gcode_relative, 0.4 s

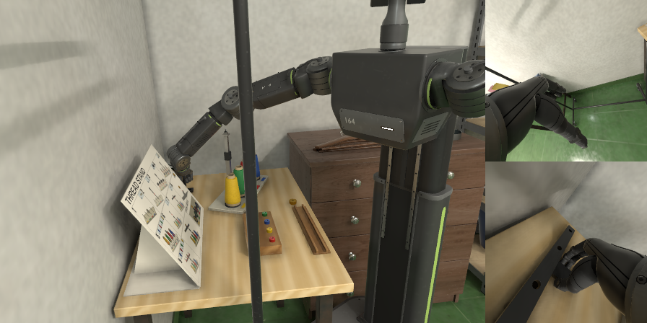R 392 -670 13, 0 0 -100, -49 -87 0, 26, tips 13 19 105, 20 57 105, 5 57 106, -8 34 55, -18 33 50. L 370 422 397, 0 0 -100, -100 0 0, 81, tips 13 10 103, 18 -89 104, 3 -89 105, -11 -90 102, -24 -88 86. Base. Camera 894 556 605, -51 -78 -35, -82 57 -6

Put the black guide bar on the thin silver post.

T1 G91 G1 X0.1 Y-0.1 Z4.9 A0.0 B0.0 C0.0 S8.5
T1 M100 (thumb) 1.0 13.3 -3.7
T1 M100 (index) -0.8 -4.2 -1.7
T1 M100 (middle) 0.3 -8.6 -2.6
T1 M100 (ring) 0.1 -0.6 -3.0
T1 M100 (little) 0.7 -0.1 -1.4
